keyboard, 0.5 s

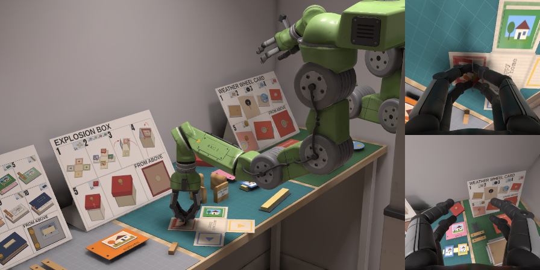R 237 393 2072, -49 58 66, 80 0 60, 66, tips 19 -41 146, 18 41 146, -18 41 146, -18 -41 147. L -63 802 1624, -2 100 0, 100 2 -9, 0, tips 18 6 146, 18 -6 145, -18 -6 145, -18 6 146. Base. Camera 833, 0 32 95, 100 1 0

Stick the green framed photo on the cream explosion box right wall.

L> a1 s1 e1
